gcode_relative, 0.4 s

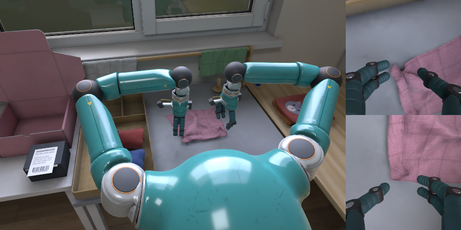R 439 -169 67, 5 -1 -100, 99 10 5, 47, tips 0 -32 145, 12 31 147, -12 32 147. L 438 22 69, 4 1 -100, 96 -26 4, 47, tips 0 33 146, 12 -31 147, -12 -31 147. Base. Camera -224 179 721, 74 -15 -65, -20 -98 0

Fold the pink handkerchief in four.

T1 G91 G1 X36.9 Y-4.9 Z22.0 A0.1 B2.1 C-5.0 S47.2
T2 G91 G1 X35.4 Y3.1 Z21.2 A-0.2 B2.4 C11.2 S47.4
